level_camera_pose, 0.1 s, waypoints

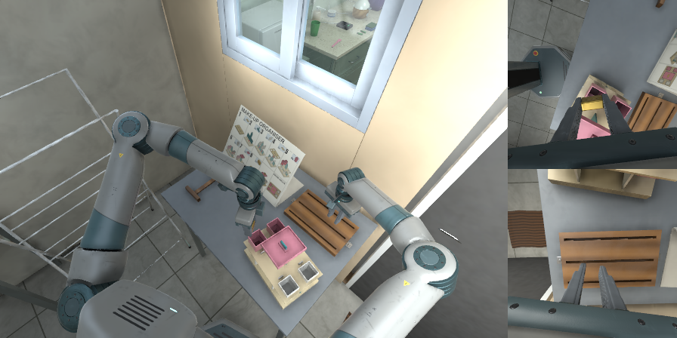R 306 969 511, 0 100 1, -56 0 83, 27. L -24 839 410, 0 100 0, 30 0 95, 41. Base. Camera 1088, -1 79 62, 100 2 0
R576742378500600501444500583027 L494710353500600500530500595041 B500500500

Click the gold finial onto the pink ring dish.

R577742378500600500444500583027 L514702343500600500478500598031
